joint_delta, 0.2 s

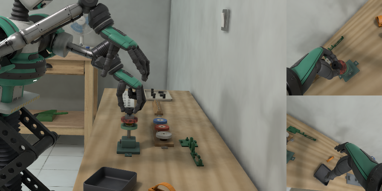R joints 81 71 -44 107 -107 88 -151, 523 -341 1094, 0 0 -100, 100 0 0, 96, tips 15 -12 123, 21 106 124, 4 106 125, -13 107 122, -28 104 102. L joints 80 4 -73 92 35 -97 76, 504 -118 938, 0 -1 -100, -100 0 0, 27, tips 15 -24 124, 24 -65 126, 6 -66 125, -10 -40 64, -21 -40 57. Torso joints 224. Base. Camera 733 -1433 1282, -14 97 -22, 99 15 4

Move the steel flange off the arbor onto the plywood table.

R501501501499501501499500 L519454485451495426617484t501483496i499510497m500510496r500500497l500500498 T499 B500500500
